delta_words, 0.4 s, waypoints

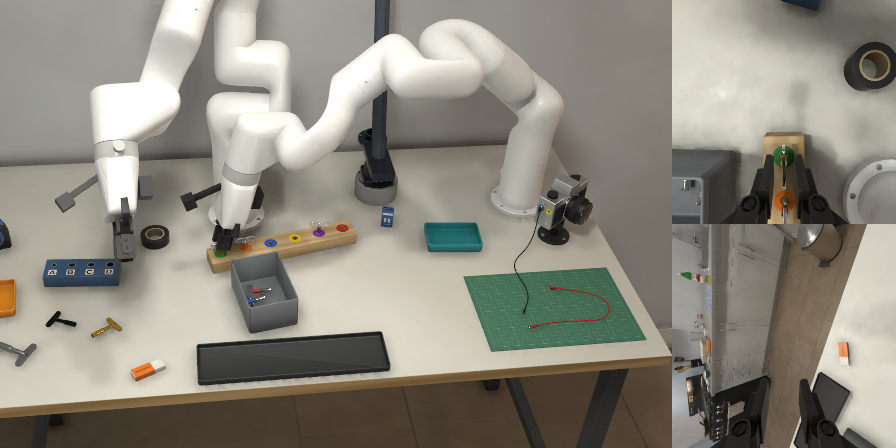R -317 1039 1235, 15 67 -73, -29 73 61, 31. L -179 1233 1510, -25 96 -9, -35 0 94, 20. Camera 1309, 3 62 78, 100 -4 0

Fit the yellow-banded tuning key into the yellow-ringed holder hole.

R right 0 L right 1 down 1 close 20
